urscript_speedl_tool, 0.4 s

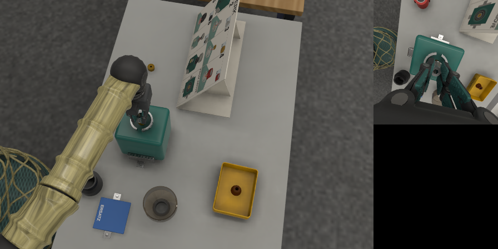R -133 1050 478, 1 100 1, 98 0 -18, 17. Camera 1275, 0 92 39, 100 0 0

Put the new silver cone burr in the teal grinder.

speedl(in_tool([0.000, -0.001, 0.023, 0.00, 0.00, 0.00]), a=5)
rq_move(229)
